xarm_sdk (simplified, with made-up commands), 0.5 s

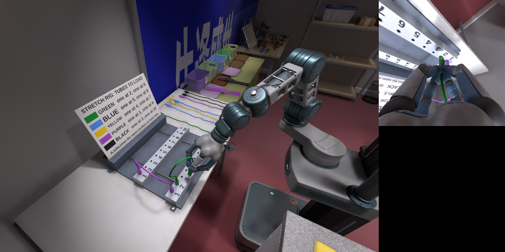R 537 334 951, 40 34 -85, 0 93 38, 2, tips 0 -10 159, 10 0 160, 0 11 160, -15 0 159. Base. Camera 384 711 1515, 31 -69 -66, -91 -42 1
arm.set_servo_cartesian([537.1, 333.9, 951.2, 156.1, 21.8, 170.6])
arm.set_gripper_position(8)
arm.move_thumb(0.0, -9.5, 159.0)
arm.move_index(10.4, 0.0, 159.6)
arm.move_middle(0.0, 11.0, 159.7)
arm.move_ring(-14.9, 0.0, 158.9)
base.move(0.0, 0.0, 0.0)

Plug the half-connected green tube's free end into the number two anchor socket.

arm.set_servo_cartesian([685.1, 341.7, 952.2, 157.3, 21.3, 171.3])
arm.set_gripper_position(0)
arm.move_thumb(0.0, 2.7, 152.0)
arm.move_index(-7.7, 0.0, 149.3)
arm.move_middle(0.0, -6.9, 149.5)
arm.move_ring(2.2, 0.0, 149.7)
